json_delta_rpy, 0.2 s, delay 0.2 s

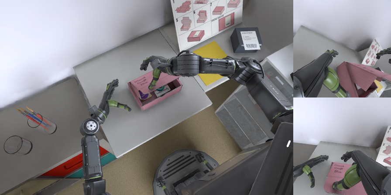R 516 35 196, 2 50 -87, 97 -21 -9, 79, tips 15 0 125, 24 94 125, 7 94 125, -10 40 66, -22 39 60. L 548 135 72, -11 -96 -25, -99 8 13, 96, tips 14 36 106, 21 -130 107, 4 -130 109, -12 -127 107, -31 -122 87. Base. Camera 176 209 903, 34 -17 -92, -49 -87 -2

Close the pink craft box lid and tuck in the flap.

{"right": {"grip": 0.84}, "left": {"position": {"x": 0.2, "y": -18.6, "z": -1.3}, "rotation": {"roll": -1.3, "pitch": -0.4, "yaw": 1.2}, "thumb": {"thumb_x": 0.9, "thumb_y": -1.3, "thumb_z": 0.5}, "index": {"index_x": -0.1, "index_y": -1.1, "index_z": -1.7}, "middle": {"middle_x": -0.1, "middle_y": -1.1, "middle_z": -1.5}, "ring": {"ring_x": -0.2, "ring_y": 0.3, "ring_z": 1.0}}}
